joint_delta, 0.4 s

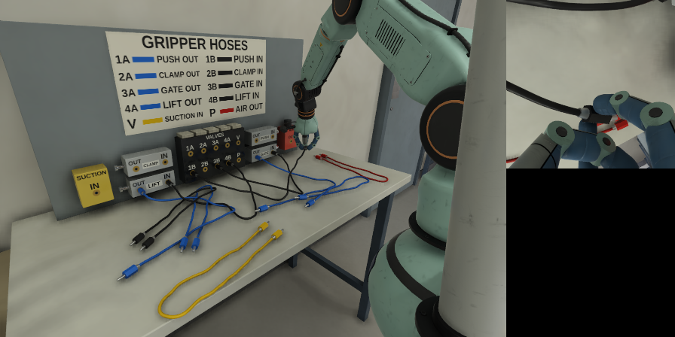R joints 25 43 84 164 -29 -136, 554 -319 89, 19 -29 -94, 54 -77 35, 21, tips 0 28 99, 14 4 144, -12 4 143. Torso joints 281. Base. Camera -104 485 413, 72 -58 -37, -63 -78 -1

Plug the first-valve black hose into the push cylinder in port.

R489468540504557507485t500500500i485498493m514499493
